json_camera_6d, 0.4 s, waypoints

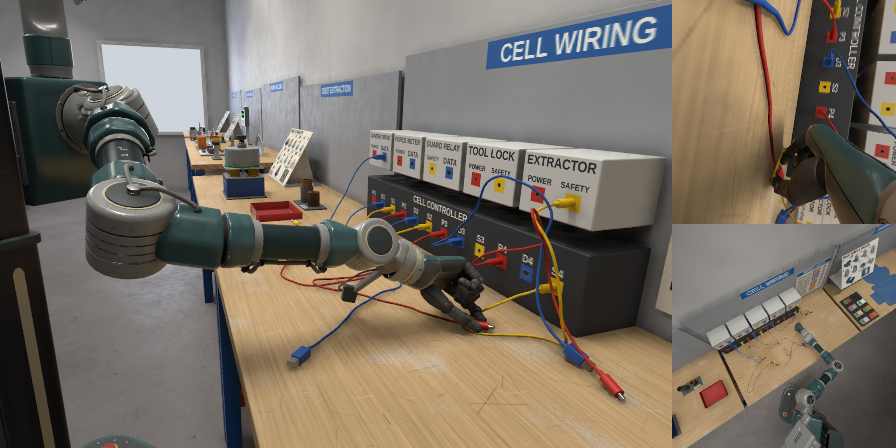R 224 155 704, 67 70 -23, 52 -23 83, 8, tips 13 31 124, 15 64 126, 7 43 74, -10 41 66, -22 39 60. Base. Camera 339, 1 -97 -25
{"arm": {"position": [0.224, 0.155, 0.704], "rotation": [-0.529, 0.674, 0.515, 0.517, -0.226, 0.826], "gripper": 0.008, "thumb": [0.013, 0.031, 0.124], "index": [0.015, 0.064, 0.126], "middle": [0.007, 0.043, 0.074], "ring": [-0.010, 0.041, 0.066], "little": [-0.022, 0.039, 0.060]}, "base": [0.000, 0.000, 0.000]}

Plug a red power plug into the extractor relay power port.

{"arm": {"position": [0.224, 0.159, 0.704], "rotation": [-0.531, 0.673, 0.515, 0.517, -0.224, 0.826], "gripper": 0.010, "thumb": [0.016, 0.028, 0.125], "index": [0.015, 0.064, 0.126], "middle": [0.007, 0.043, 0.074], "ring": [-0.010, 0.040, 0.066], "little": [-0.021, 0.039, 0.060]}, "base": [0.000, 0.000, 0.000]}
